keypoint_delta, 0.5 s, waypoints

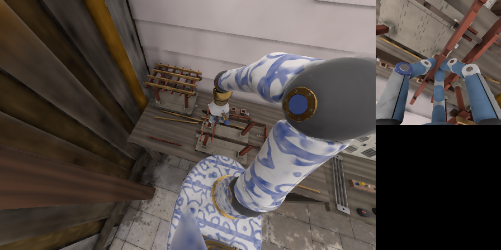R 147 572 350, 6 100 -2, -96 7 29, 6, tips 0 -13 146, 7 6 145, -8 7 144. Base. Camera 824, 0 87 49, 100 0 0

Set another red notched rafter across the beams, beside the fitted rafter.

R496507503502500498513500494t500508497i495495497m504496497 B500500500
